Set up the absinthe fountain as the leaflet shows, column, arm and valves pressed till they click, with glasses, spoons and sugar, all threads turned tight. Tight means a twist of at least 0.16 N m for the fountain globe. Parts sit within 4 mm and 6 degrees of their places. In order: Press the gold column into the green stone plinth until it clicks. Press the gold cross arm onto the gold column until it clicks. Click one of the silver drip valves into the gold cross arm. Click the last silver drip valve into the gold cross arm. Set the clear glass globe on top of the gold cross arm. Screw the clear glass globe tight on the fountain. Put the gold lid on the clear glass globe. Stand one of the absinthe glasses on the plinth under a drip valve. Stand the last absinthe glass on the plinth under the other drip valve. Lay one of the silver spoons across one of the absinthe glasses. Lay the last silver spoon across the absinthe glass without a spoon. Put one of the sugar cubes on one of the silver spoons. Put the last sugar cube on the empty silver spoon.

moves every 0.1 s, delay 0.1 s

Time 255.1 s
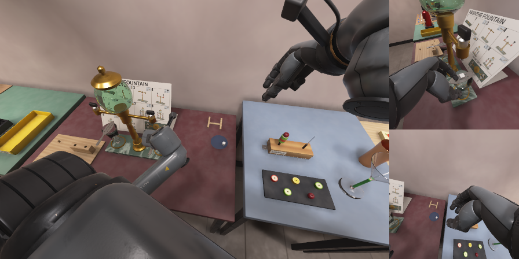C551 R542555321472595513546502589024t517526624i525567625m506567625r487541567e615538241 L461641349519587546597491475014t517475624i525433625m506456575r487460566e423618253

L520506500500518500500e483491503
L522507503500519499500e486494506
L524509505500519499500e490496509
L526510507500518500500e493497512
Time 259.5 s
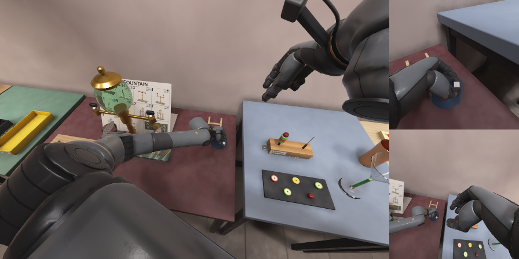C551 R542555321472595513546502589024t517526624i525567625m506567625r487541567e615538241 L539681371542585468455488411005t517469624i525440626m506456575r487460566e440604315

Lt500498499i500503499
Lt500494498i499506497m500500499r500500499
Lt501493498m500500497r500500497
Lt501495498i500504498
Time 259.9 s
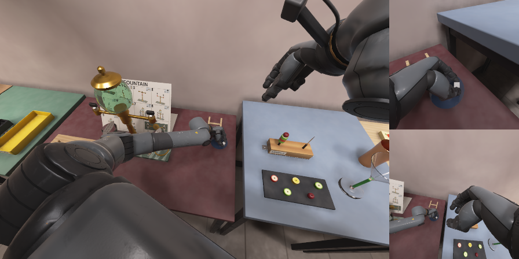C551 R542555321472595513546502589024t517526624i525567625m506567625r487541567e615538241 L539681371542585468455488411003t517469624i524442625m506456574r487460566e440604315

Lt501496499m500500497r500500497
Lt501496499m500500497r500499498
Lr500499498
hold
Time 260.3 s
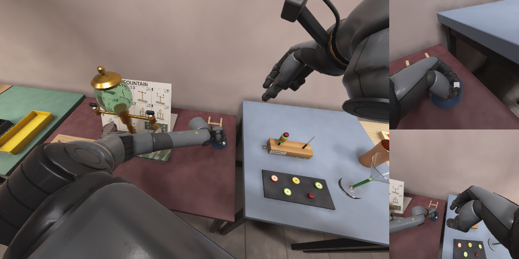C551 R542555321472595513546502589024t517526624i525567625m506567625r487541567e615538241 L539681371542585468455488411003t517469624i524442625m506456570r487459562e440604315

L500496500
L500490500
L499481497
L497472492500498500500
L492469481499495499500
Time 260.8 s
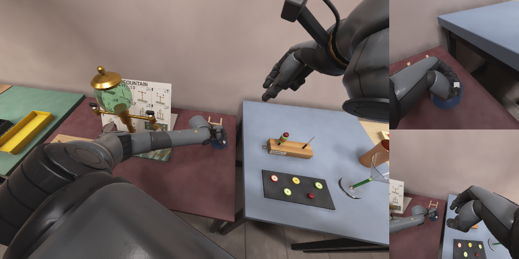C551 R542555321472595513546502589024t517526624i525567625m506567625r487541567e615538241 L538677370542585468456488411003t517469624i524442625m506456569r487459561e438603315

L484470470499491498500
L475473463499488498500
L467476463499486498500t501495499i500505499m500500499
L461479466498485498500t501494499r500500499e459500457
